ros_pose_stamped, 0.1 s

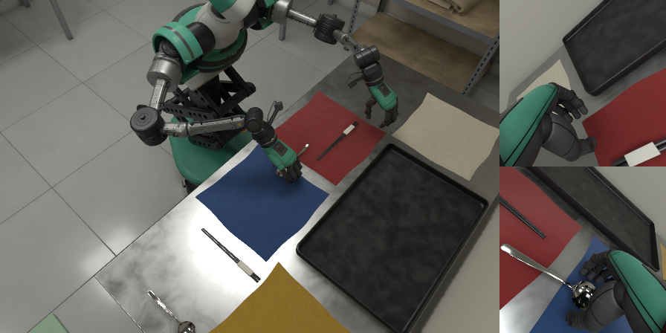R 626 -229 19, -2 7 -100, 99 13 -1, 59, tips 15 10 124, 21 84 125, 4 84 125, -12 85 122, -27 87 110. L 743 104 68, 0 -1 -100, -100 1 0, 37, tips 15 -21 124, 21 -73 125, 4 -73 125, -13 -73 122, -28 -75 109. Base. Camera 1022 -824 1042, -39 42 -82, 73 68 0
right_pose: {position: {x: 0.6262, y: -0.2293, z: 0.0188}, orientation: {x: -0.660, y: -0.751, z: -0.020, w: 0.028}}
right_gripper: {position: 0.0594}
right_thumb: {thumb_x: 0.0150, thumb_y: 0.0098, thumb_z: 0.1240}
right_index: {index_x: 0.0212, index_y: 0.0843, index_z: 0.1253}
right_middle: {middle_x: 0.0039, middle_y: 0.0841, middle_z: 0.1250}
right_ring: {ring_x: -0.0125, ring_y: 0.0849, ring_z: 0.1217}
right_little: {little_x: -0.0275, little_y: 0.0865, little_z: 0.1097}
left_pose: {position: {x: 0.7429, y: 0.1038, z: 0.0683}, orientation: {x: 0.703, y: -0.711, z: 0.005, w: 0.003}}
left_gripper: {position: 0.0370}
left_thumb: {thumb_x: 0.0148, thumb_y: -0.0208, thumb_z: 0.1242}
left_index: {index_x: 0.0206, index_y: -0.0726, index_z: 0.1250}
left_middle: {middle_x: 0.0039, middle_y: -0.0731, middle_z: 0.1252}
left_ring: {ring_x: -0.0126, ring_y: -0.0732, ring_z: 0.1218}
left_little: {little_x: -0.0279, little_y: -0.0750, little_z: 0.1092}
base: {forward: 0.0000, left: 0.0000, turn_left: 0.000}

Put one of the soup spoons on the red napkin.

right_pose: {position: {x: 0.6270, y: -0.2293, z: 0.0183}, orientation: {x: -0.659, y: -0.751, z: -0.032, w: 0.018}}
right_gripper: {position: 0.0575}
right_thumb: {thumb_x: 0.0150, thumb_y: 0.0108, thumb_z: 0.1240}
right_index: {index_x: 0.0212, index_y: 0.0823, index_z: 0.1253}
right_middle: {middle_x: 0.0039, middle_y: 0.0821, middle_z: 0.1250}
right_ring: {ring_x: -0.0125, ring_y: 0.0829, ring_z: 0.1217}
right_little: {little_x: -0.0275, little_y: 0.0845, little_z: 0.1097}
left_pose: {position: {x: 0.7439, y: 0.1016, z: 0.0627}, orientation: {x: 0.703, y: -0.711, z: 0.005, w: 0.003}}
left_gripper: {position: 0.0369}
left_thumb: {thumb_x: 0.0150, thumb_y: -0.0209, thumb_z: 0.1243}
left_index: {index_x: 0.0205, index_y: -0.0727, index_z: 0.1250}
left_middle: {middle_x: 0.0040, middle_y: -0.0728, middle_z: 0.1252}
left_ring: {ring_x: -0.0125, ring_y: -0.0731, ring_z: 0.1218}
left_little: {little_x: -0.0278, little_y: -0.0743, little_z: 0.1091}
base: {forward: 0.0000, left: 0.0001, turn_left: 0.000}
